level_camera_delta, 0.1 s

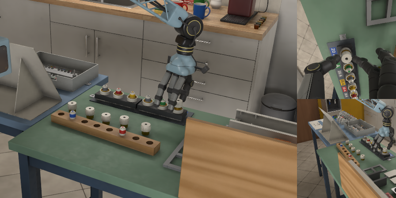R 149 659 1418, -4 100 -6, -61 -7 -79, 34, tips 0 -30 175, 30 95 176, 0 28 178, -30 95 176. Camera 742, 2 43 90, 100 -5 0

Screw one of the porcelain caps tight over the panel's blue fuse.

R500500500500498500505t500498500i500510495m500502500r500510495
